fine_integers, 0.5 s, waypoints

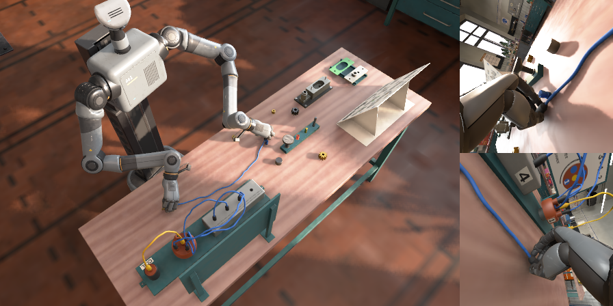R 470 -296 878, -16 -45 -88, 81 -57 14, 14, tips 14 32 124, 25 64 125, 6 61 124, -13 40 67. L 609 288 879, 1 48 -88, -95 -27 -15, 8, tips 14 -30 124, 24 -55 126, 6 -53 123, -13 -41 63. Base. Camera 1113 -617 2282, -35 42 -83, 79 61 -3
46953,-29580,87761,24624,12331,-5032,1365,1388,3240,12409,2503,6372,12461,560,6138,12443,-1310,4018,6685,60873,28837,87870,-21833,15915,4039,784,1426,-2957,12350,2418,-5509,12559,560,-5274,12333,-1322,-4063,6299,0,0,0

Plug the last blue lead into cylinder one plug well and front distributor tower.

47022,-29736,87365,24608,12324,-5047,42,1919,5686,11510,2405,5296,12059,560,5075,11948,-1310,4018,6385,60833,28832,87364,-21831,15951,4151,0,1964,-5425,11490,2318,-3709,11859,560,-4358,11830,-1326,-4065,5798,-2,0,3
